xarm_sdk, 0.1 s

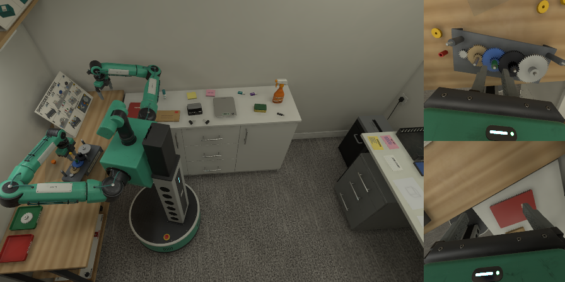R 457 -462 215, 1 0 -100, -8 -100 0, 110. L 447 52 152, 0 0 -100, 1 -100 0, 30. Base. Camera -552 720 1406, 13 -60 -79, -98 -20 0
right.set_servo_cartesian([456.9, -462.4, 214.6, -179.9, -0.3, -4.4])
right.set_gripper_position(850)
left.set_servo_cartesian([447.0, 52.1, 151.9, -179.8, -0.2, 0.4])
left.set_gripper_position(230)
base.move(0.0, 0.0, 0.0)

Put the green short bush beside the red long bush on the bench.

right.set_servo_cartesian([457.2, -462.6, 214.3, -179.9, -0.3, -4.4])
left.set_servo_cartesian([446.8, 51.8, 144.2, -179.9, -0.3, 0.4])
base.move(0.0, -0.1, 0.0)
